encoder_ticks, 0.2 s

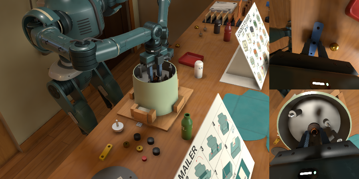R joints 91 20 -94 95 -90 86 -81, 445 -34 145, 0 0 -100, 40 91 0, 36. L joints 88 55 -122 119 -109 62 -21, 350 238 1, -1 1 -100, 100 0 -1, 25. Torso joints 391. Base. Camera 882 -836 761, -45 66 -60, 86 50 -10
3079,2278,973,3130,1026,3024,1123,36,3054,2673,656,3403,812,2756,1809,25,391,0,0,2048

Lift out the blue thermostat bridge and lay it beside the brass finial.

3075,2278,970,3130,1021,3019,1124,36,3054,2672,656,3403,812,2756,1809,0,391,0,0,2048
